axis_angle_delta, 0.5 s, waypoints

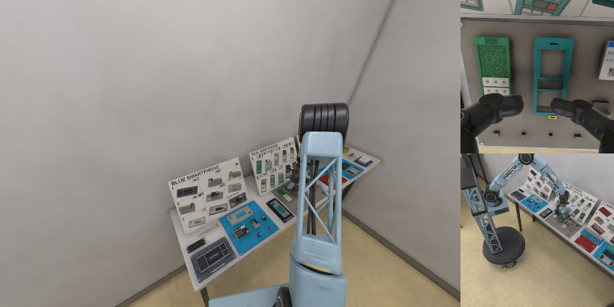R 652 -342 859, -1 0 -100, 36 -93 -1, 32, tips 0 -29 158, 30 125 157, 0 26 160, -30 121 160. Base. Camera 28 189 1635, 82 -13 -56, -16 -99 0

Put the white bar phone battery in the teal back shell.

position: 8.7 -7.6 -0.6; rotation: -0.47 -0.46 -0.75 1.0; gripper: 3.2; thumb: 0.0 0.0 0.1; index: 0.0 0.0 0.1; middle: 0.0 0.0 0.0; ring: 0.0 0.2 -0.2
base: 0.0 0.0 0.0
